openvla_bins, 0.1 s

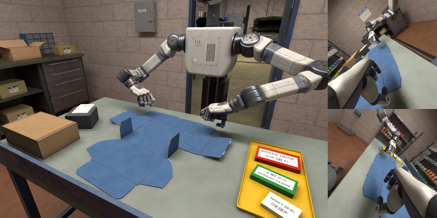R -91 -9 1048, 22 95 23, 75 -1 -66, 28, tips 16 17 106, 16 77 107, 6 44 74, -10 40 67, -22 39 60. L 215 68 862, -22 84 50, 85 41 -33, 27, tips 16 -18 107, 16 -76 107, 6 -44 74, -10 -40 66, -21 -39 59. Base. Camera 450, -1 -92 -40

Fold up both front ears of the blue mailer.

127 139 133 128 128 128 74 128 128 128 128 128 128 128 128 128 128 128 128 128 128 128 128 140 133 128 128 128 71 128 128 128 128 128 128 128 128 128 128 128 128 128 128 128 128 128 128
